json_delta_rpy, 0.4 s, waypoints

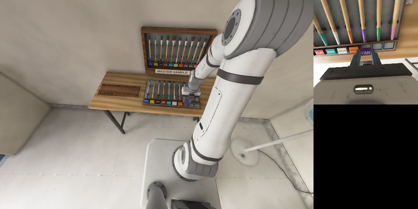R 446 -27 47, 0 0 -100, -1 -100 0, 31. Base. Camera -6 155 655, 55 4 -83, 8 -100 0

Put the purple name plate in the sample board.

{"arm": {"position": {"x": 0.2, "y": -2.0, "z": -20.0}, "grip": 0.01}, "base": {"forward": 0.1, "left": 0.0, "turn_left": 0.0}}
